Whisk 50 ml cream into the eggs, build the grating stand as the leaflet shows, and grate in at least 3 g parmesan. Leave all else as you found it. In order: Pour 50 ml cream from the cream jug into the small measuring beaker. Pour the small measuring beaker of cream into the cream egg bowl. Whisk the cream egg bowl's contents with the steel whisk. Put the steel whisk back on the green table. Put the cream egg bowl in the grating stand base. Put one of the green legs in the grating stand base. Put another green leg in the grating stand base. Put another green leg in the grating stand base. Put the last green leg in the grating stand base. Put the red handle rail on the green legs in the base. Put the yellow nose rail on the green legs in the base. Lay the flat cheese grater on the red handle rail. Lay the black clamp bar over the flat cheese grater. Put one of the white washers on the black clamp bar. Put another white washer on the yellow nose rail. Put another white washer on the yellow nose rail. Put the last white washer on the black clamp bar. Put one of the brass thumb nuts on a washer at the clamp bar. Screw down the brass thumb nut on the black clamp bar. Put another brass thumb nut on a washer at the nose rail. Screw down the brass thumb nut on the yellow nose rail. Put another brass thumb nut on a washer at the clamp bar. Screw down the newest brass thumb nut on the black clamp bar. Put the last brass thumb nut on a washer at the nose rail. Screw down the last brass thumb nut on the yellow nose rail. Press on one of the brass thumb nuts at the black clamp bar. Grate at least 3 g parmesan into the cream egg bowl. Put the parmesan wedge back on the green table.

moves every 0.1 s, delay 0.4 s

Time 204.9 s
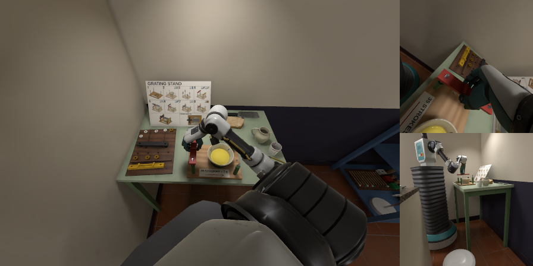C549 R493637343502600500400502497024t516528624i521567625m504567625r488566622l473565609e571618297 E464549

R500498497
hold
R501499499
R499499500
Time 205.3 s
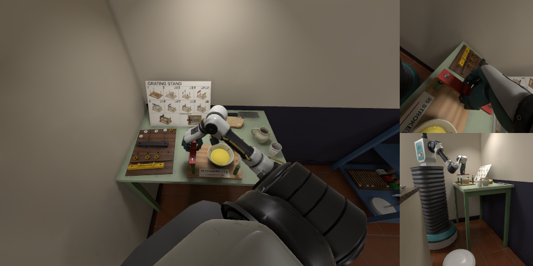C549 R493637343502600500400502497024t516528624i521567625m504567625r488566622l473565609e570618297 E464549

R499499501
R498498500
hold
hold
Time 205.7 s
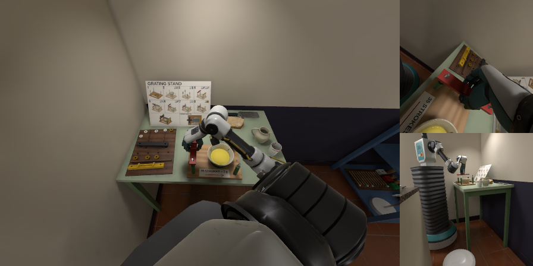C549 R493637342502600500400502497024t516528624i521567625m504567625r488566622l473565609e571618297 E464549

R499499499
hold
hold
R499500499
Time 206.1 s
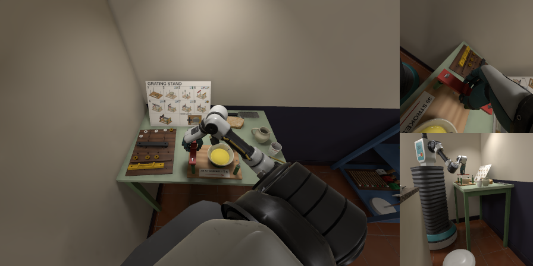C549 R493637343502600500400502497024t516528624i521567625m504567625r488566622l473565609e571618297 E464549

R499502499501500500500
R499504499
R499504499
R499503499
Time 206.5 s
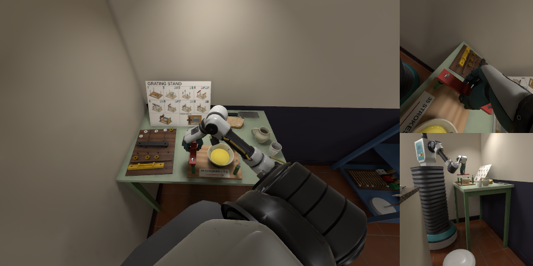C549 R493637343502600500400502497024t516528624i521567625m504567625r488566622l473565609e571618297 E464549

hold
hold
Rt502526491m500492497r500496499
Rt502527490m500493498
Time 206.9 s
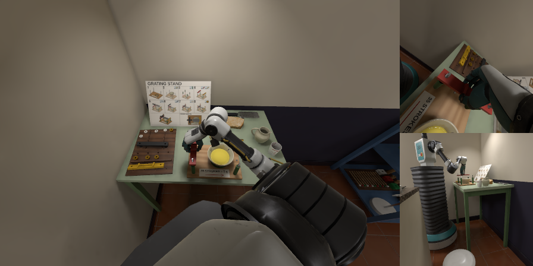C549 R493639343502600501400502497024t516528624i521567625m504567625r488566622l473565609e571619296 E464549

R498502499
R498508499
R499511499
R499511499
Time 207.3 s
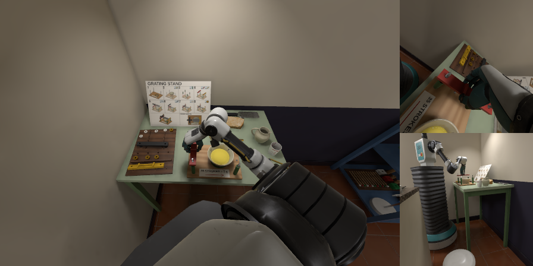C549 R493639343502600501400502497024t516528624i521567625m504567625r488566622l473565609e571619295 E464549

R499509499
R499509499
R499506499
hold
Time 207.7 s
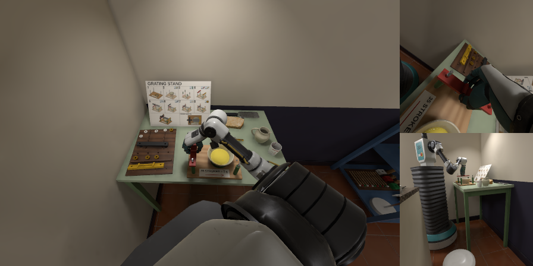C549 R493643343502600501400502497024t516528624i521567625m504567625r488566622l473565609e569621293 E464549

hold
Rt502523492i499488497m500494498r500497499
Rt500510498i500495499m500497499r500499500
Rt500499500i500501500m500501500r500501500l500501500
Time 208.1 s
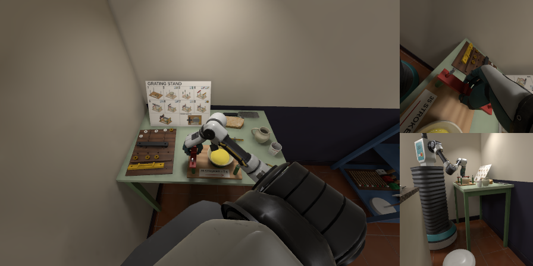C549 R493646343502600501400502497024t516528624i521567625m504567625r488566622l473565609e568622291 E464549

Rt500497500i500503500m500503500r500503500l500503500
Rt500496500i500505500m500505500r500505500l500505500
Rt500491500i500508500m500508500r500508500l500511500
Rt499493500i500505500m500505500l500510500
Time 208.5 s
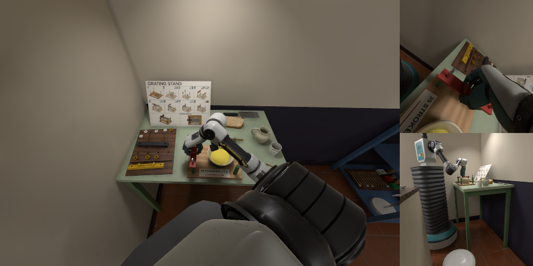C549 R493646343502600501400502497026t516527624i521568625m504568625r488567622l473565609e568622291 E464549

Rt499496500i500502500
Ri500499500
hold
hold
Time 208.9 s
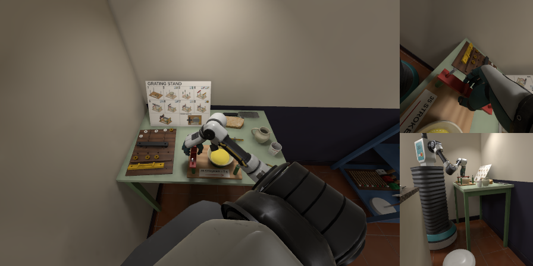C549 R493646343502600501400502497041t516519624i521576625m504575625r488574622l473575610e568622291 E464549

R501482501499497501500t500501500i500499500m500499500r500499500l500499500
R504466502498493502500
R509459505497488505500t500501500
R512467506496486506500
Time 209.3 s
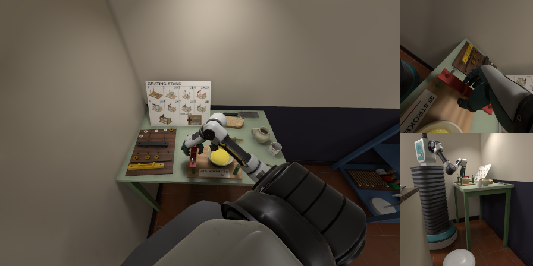C549 R493646343502600501400502497042t515518624i521575625m504575625r488575622l473577610e568622291 E464549

R509479505497490505500
hold
hold
hold
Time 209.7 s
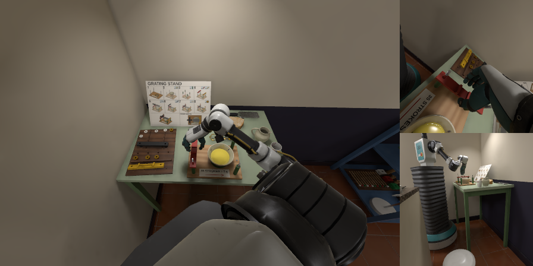C549 R495635344498600499401498487040t515519624i521574625m504574625r488575622l473577610e576613300 E464549

hold
B500500502
B500500509
B500500520
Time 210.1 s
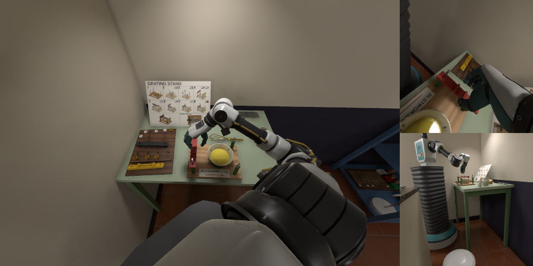C549 R497632344495600496402494481040t515519624i521574625m504574625r488574622l473577610e583602306 E464549

B500500531
B500500542
B499500551
B499500560
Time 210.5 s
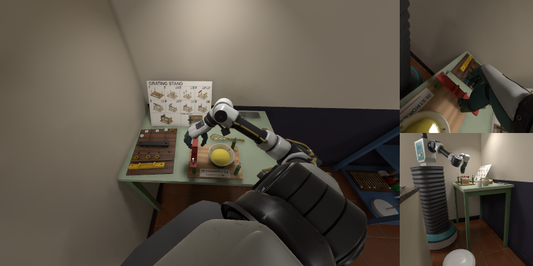C549 R497632345495600496402494481040t515519624i521574625m504574625r488574622l473577610e583602306 E464549

B499500568
B500500573
B500500578
B500500582
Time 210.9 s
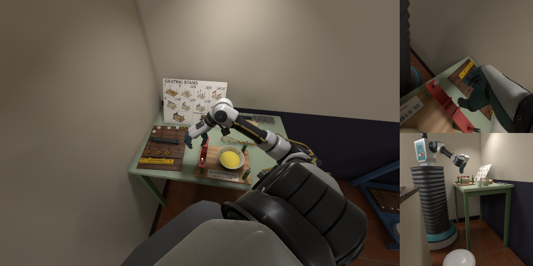C549 R497632344495600496402494481040t515519624i521574625m504574625r488574622l473577610e585602304 E464549

B499500585
B499500586
B499500584
B500500582
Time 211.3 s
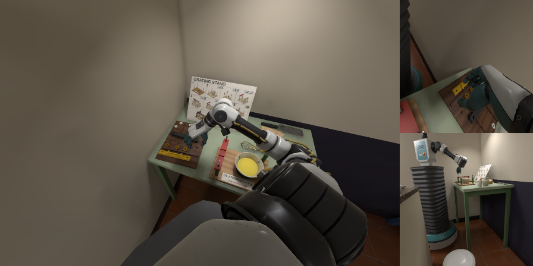C549 R497632344495600496402494481040t515519624i521574625m504574625r488574622l473577610e585602303 E464549

B500500578
B500500573
B499500567
B499500559
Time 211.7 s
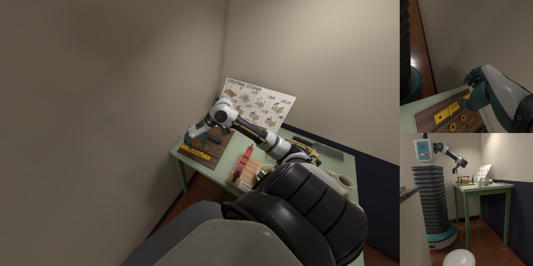C549 R497632344495600496402494481040t515519624i521574625m504574625r488574622l473577610e585602303 E464549

B500500551
B500500541
B500500531
B500500520
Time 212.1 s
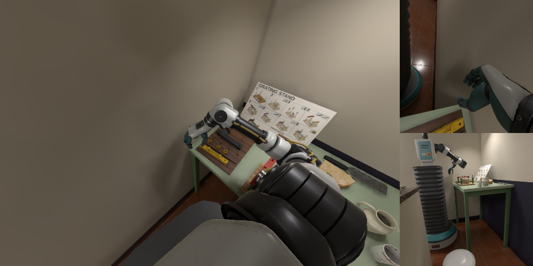C549 R497632344495600496402494481040t515519624i521574625m504574625r488574622l473577610e583602305 E464549

B500500509
hold
hold
R517507505499493502500 B500500500
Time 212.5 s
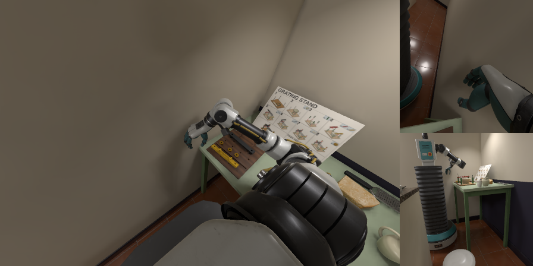C549 R497632344495600496402494481040t515519624i521574625m504574625r488574622l473577610e583602306 E464549

R534516513499487504500
R550523518498484506500
R552522517498485507500
R554521514498485507500
